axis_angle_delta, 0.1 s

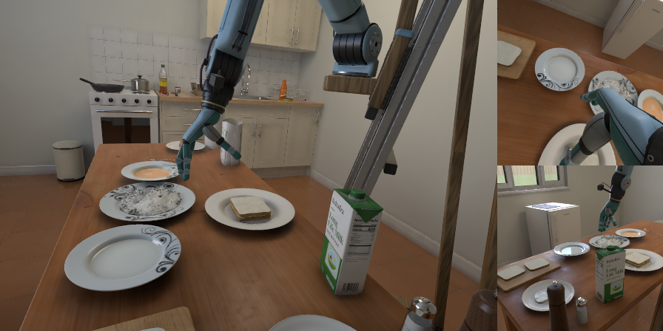R 435 423 181, -44 -1 -90, 78 48 -39, 96, tips 14 -24 118, 22 108 123, 4 113 124, -14 113 120, -29 106 101. Camera 110 974 401, 36 -88 -31, -91 -40 8

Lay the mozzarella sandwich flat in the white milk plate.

position: -1.0 -2.8 -0.9; rotation: 0.69 -0.06 0.72 5.5; thumb: 0.0 0.0 0.0; index: 0.0 0.4 -0.2; middle: 0.0 0.0 0.0; ring: 0.0 0.0 0.0; little: 0.0 0.1 -0.1
